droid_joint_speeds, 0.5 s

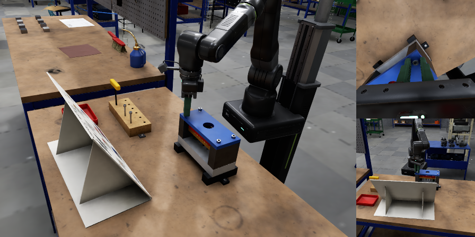R joints -29 30 83 0 67 52, 515 183 162, 0 0 -100, -39 -92 0, 19. Torso joints 457. Base. Camera 881 934 624, -35 -78 -51, -93 37 6

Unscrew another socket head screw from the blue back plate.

[0.00, 0.00, 0.00, 0.00, 0.00, 2.24, 0.83, 0.000, 0.000, 0.000, 0.000]
